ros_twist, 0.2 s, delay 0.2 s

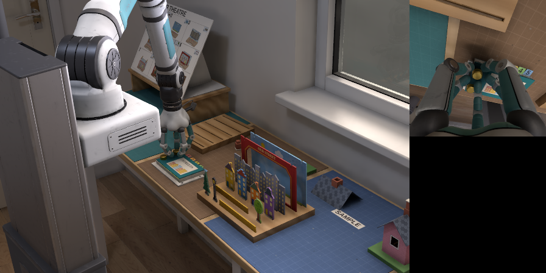R 465 279 40, 0 0 -100, -67 -74 0, 31, tips 0 -24 146, 23 -8 146, 14 19 146, -14 19 146, -23 -8 146. Base. Camera -497 -1113 929, 55 71 -45, 77 -63 -5

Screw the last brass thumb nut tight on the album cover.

twist: {linear: {x: 0.004, y: -0.001, z: -0.005}, angular: {x: 0.00, y: 0.00, z: 1.83}}
gripper: {position: 0.033}
thumb: {thumb_x: 0.000, thumb_y: 0.000, thumb_z: 0.000}
index: {index_x: 0.000, index_y: 0.000, index_z: 0.000}
middle: {middle_x: 0.005, middle_y: 0.004, middle_z: -0.001}
ring: {ring_x: 0.000, ring_y: 0.000, ring_z: 0.000}
little: {little_x: 0.000, little_y: 0.000, little_z: 0.000}
cmd_vel: {linear: {x: 0.000, y: 0.000}, angular: {z: 0.00}}
